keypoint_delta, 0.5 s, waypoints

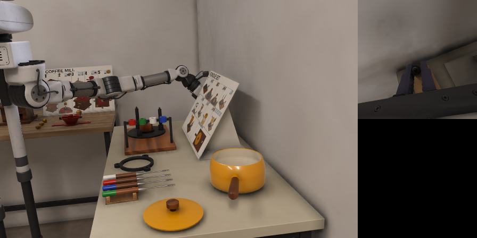R 156 352 1612, 71 70 -3, -4 0 -100, 15. Base. Camera 445, -1 25 97, 100 6 0

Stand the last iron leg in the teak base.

R400363502501500484499500500 B500500500
